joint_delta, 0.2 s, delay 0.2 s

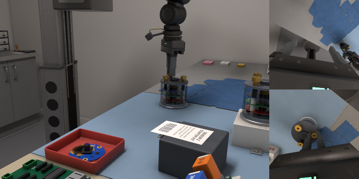R joints 80 43 -102 103 -73 -11 125, 476 -303 938, 0 0 -100, -41 91 0, 17. L joints 121 -4 -126 56 -77 46 145, 624 91 1250, 0 0 -100, 0 -100 0, 110. Torso joints 864. Base. Camera 515 -1281 1130, -17 95 -26, 98 18 1

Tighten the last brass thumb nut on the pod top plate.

R513499476502519508504539 L499499499499501500500500 T501
